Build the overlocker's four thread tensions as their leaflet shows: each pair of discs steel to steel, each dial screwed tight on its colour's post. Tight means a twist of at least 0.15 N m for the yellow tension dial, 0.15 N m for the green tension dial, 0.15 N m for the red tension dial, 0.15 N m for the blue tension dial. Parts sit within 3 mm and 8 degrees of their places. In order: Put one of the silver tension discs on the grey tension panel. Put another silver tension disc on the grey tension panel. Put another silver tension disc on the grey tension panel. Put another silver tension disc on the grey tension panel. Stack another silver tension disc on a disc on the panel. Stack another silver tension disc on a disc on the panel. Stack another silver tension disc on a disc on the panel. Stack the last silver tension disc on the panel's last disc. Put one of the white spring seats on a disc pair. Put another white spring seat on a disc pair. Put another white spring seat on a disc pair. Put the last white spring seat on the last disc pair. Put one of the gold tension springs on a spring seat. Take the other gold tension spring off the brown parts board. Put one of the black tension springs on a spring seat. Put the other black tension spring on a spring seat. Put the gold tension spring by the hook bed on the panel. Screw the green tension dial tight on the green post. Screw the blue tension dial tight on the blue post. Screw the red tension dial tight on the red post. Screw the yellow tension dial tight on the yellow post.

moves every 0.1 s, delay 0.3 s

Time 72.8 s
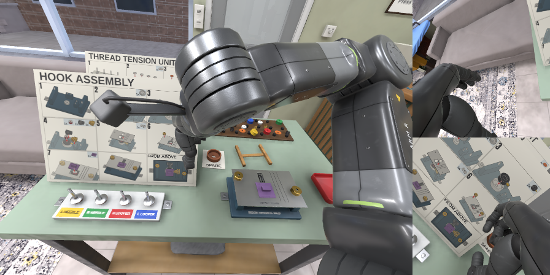C540 R501558312499600500472500596020t517523606i517572608m506544574r490540566l478539559e585520318 L379524260500600500548500412096t515512623i521394624m504394625r487393622l472396602e375532187 E471532

R542512549
R537518552
R533523553
R528526554
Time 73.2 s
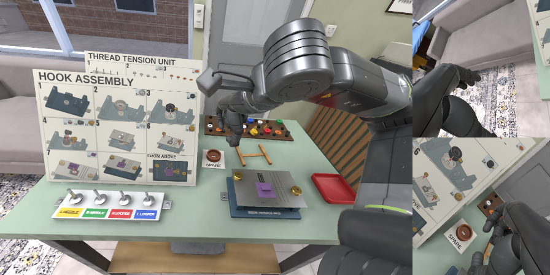C540 R522559329499600499472501596020t517523606i517572608m506544574r490540566l478539559e607536309 L379523260500600500548500412096t515512623i521394624m504394625r487393622l472396602e375532187 E471532

R525528554
R524530553
R522532552
R520533550
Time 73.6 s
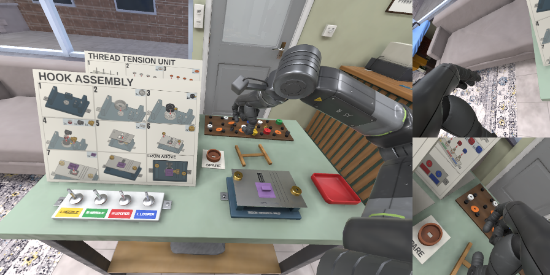C540 R535568349500600499472501596020t517523606i517572608m506544574r490540566l478539559e614544304 L379523260500600500548500412096t515512623i521394624m504394625r487393622l472396602e375532187 E471532

R518532546
R515527538
R511523528
R505518517
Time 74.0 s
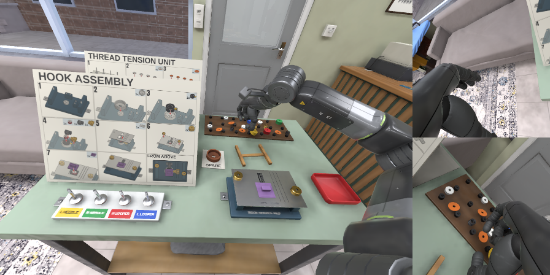C540 R546583374500600499472501596020t517523606i517572608m506544574r490540566l478539559e614548304 L379523260500600500548500412096t515512623i521394624m504394625r487393622l472396602e375532187 E471532

R501514508
R500507503
hold
hold
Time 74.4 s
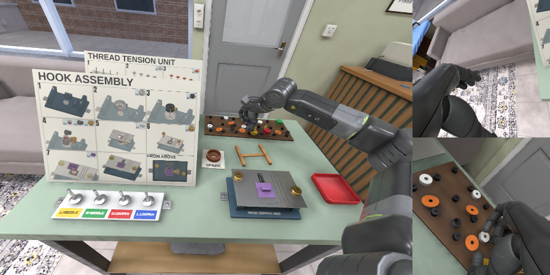C540 R550593384500600499472501596020t517523606i517572608m506544574r490540566l478539559e613550305 L379523260500600500548500412096t515512623i521394624m504394625r487393622l472396602e375532187 E471532

hold
R499499499
R499499499
R498499498
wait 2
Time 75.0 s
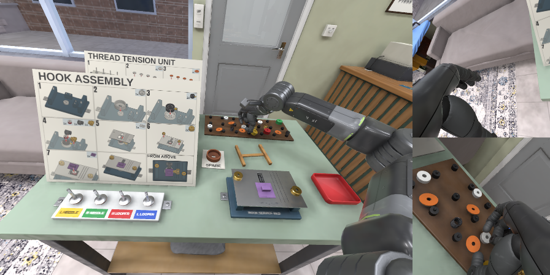C540 R550594385500600500472500596020t517523606i517572608m506544574r490540566l478539559e613550306 L379523260500600500548500412096t515512623i521394624m504394625r487393622l472396602e375532187 E471532

hold
R499504500
R499510500501500500500
R499512499
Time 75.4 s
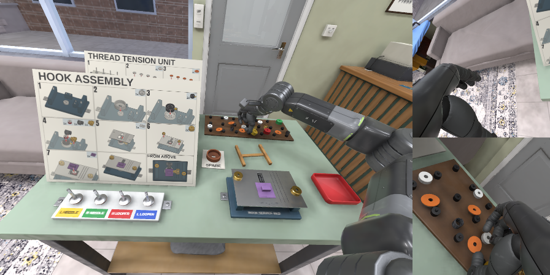C540 R550594385500600500472500596020t517523606i517572608m506544574r490540566l478539559e613550306 L379523260500600500548500412096t515512623i521394624m504394625r487393622l472396602e375532187 E471532

R500510499
R500507500
R501504499
R500501499
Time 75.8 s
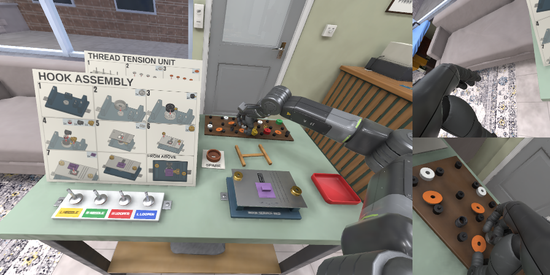C540 R549598385500600500472500596020t517523606i517572608m506544574r490540566l478539559e613550306 L379523260500600500548500412096t515512623i521394624m504394625r487393622l472396602e375532187 E471532

hold
hold
hold
R501500499
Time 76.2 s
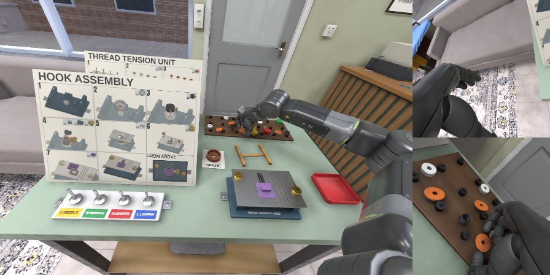C540 R549600385500600500472500596020t517523606i517572607m506544574r490540566l478539559e613551306 L379523260500600500548500412096t515512623i521394624m504394625r487393622l472396602e375532187 E471532

hold
Ri500499500
hold
hold
Rt500505500i500495500
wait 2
Rt501502500i501496501
Ri501496501
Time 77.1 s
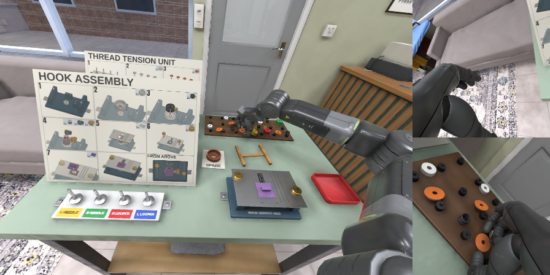C540 R550601385500600500472500596017t517524606i517570607m506544574r490540566l478539559e613551306 L379523260500600500548500412096t515512623i521394624m504394625r487393622l472396602e375532187 E471532

Rt501502500i501495500
Rt500499499i500499499l501500500
Rt500501499i500498499m500500497r500501498l501500498
R500497499r500500497
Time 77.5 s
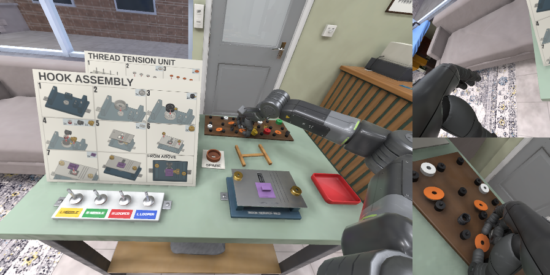C540 R550600385500600501472499596012t518527607i518566608m506544574r490540566l478539559e613551306 L379523260500600500548500412096t515512623i521394624m504394625r487393622l472396602e375532187 E471532

R501493499t500503499i500497499m500500497l501500497
R499485497m500500497r500500497
R496476493m500500497l500501498e500494500
R490468485t500502500m500500497r500501498e501491499
R484464474
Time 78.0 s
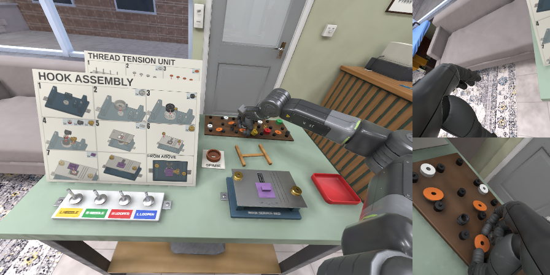C540 R550598385500600500472500596012t518528606i517565607m506544571r490540563l479539556e613551305 L379523260500600500548500412096t515512623i521394624m504394625r487393622l472396602e375532187 E471532

R481461463r500501499
R479460455
R477459449i501496499r500501499l500500499
R477461446m500500499r500501499
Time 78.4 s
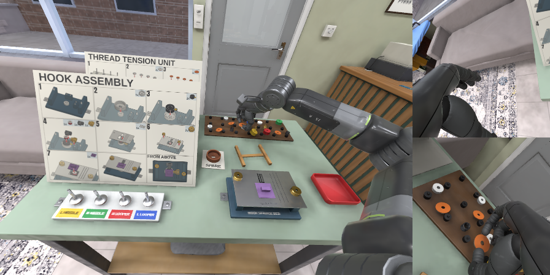C540 R544586377500600501472499596012t518528606i517566607m506544568r490540561l479540555e613548305 L379524260500600500548500412096t515512623i521394624m504394625r487393622l472396602e375532187 E471532

R476464445
R475469444r500500499
R472473443e482478513
R468477443e476471516
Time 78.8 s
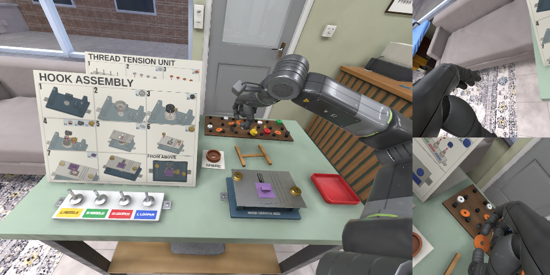C540 R533568353500600501472499596012t518528607i518565608m506544567r490542560l478540554e612544305 L379524260500600500548500412096t515512623i521394624m504394625r487393622l472396602e375532187 E471532

R463483444e465466520
R457490446e456463523
R453499451e445462522
R447506456e435463521
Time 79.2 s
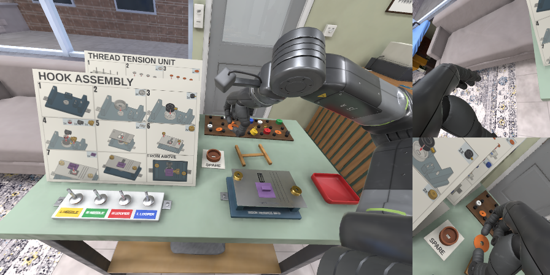C540 R520558329500600501472499596012t518528607i518565608m506544567r490541559l478540554e603533312 L379523260500600500548500412096t515512623i521394624m504394625r487393622l472396602e375532187 E471532

R444514463
R442519470
R442524476
R442527481e425496503
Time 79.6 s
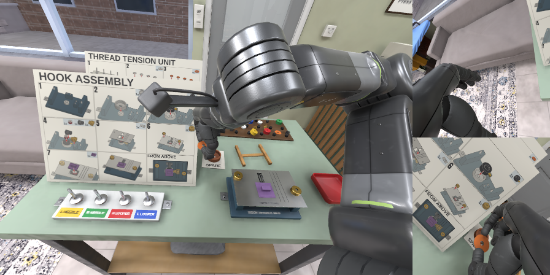C540 R501559312500600501472499596012t518528607i518565608m506544567r490541559l478540554e584521319 L379524260500600500548500412096t515512623i521394624m504394625r487393622l472396602e375532187 E471532

R446529486e434502499
R450529490
R459526495
R467523498
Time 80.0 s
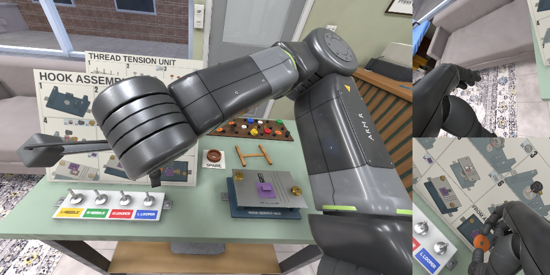C540 R473572302501600501472500596012t518528607i518565608m506544567r490541559l478540554e544515323 L379524260500600500548500412096t515512623i521394624m504394625r487393622l472396602e376532187 E471532

R478518499
R489512500
R496507500
hold
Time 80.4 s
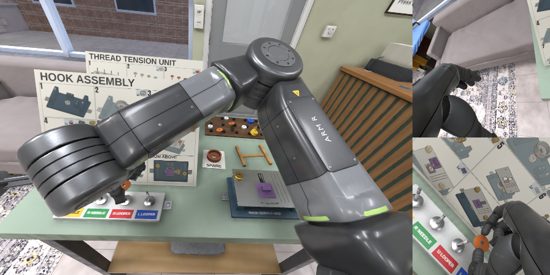C540 R459582300501600500472500596012t518528607i518565608m506544567r490541559l478540554e530519322 L379524260500600500548500412096t515512623i521394624m504394625r487393622l472396602e376532188 E471532

hold
hold
hold
R502499500
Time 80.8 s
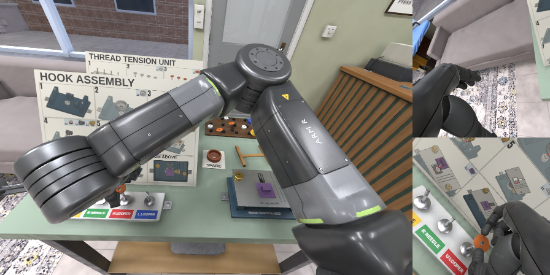C540 R457585300500600500472500596012t518528607i518565608m506544567r490541559l478540554e527522322 L379524260500600500548500412096t515512623i521394624m504394625r487393622l472396602e376532188 E471532

R503499501
hold
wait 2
R501499499
R501500499
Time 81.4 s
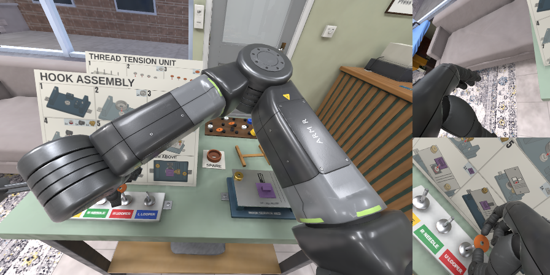C540 R457585301500600500472500596012t518528607i518565608m506544567r490541559l478540554e527522322 L379524260500600500548500412096t515512623i521394624m504394625r487393622l472396602e376532187 E471532

R501502499499500500500
R501504499
R501504500
R501505500
R501510499
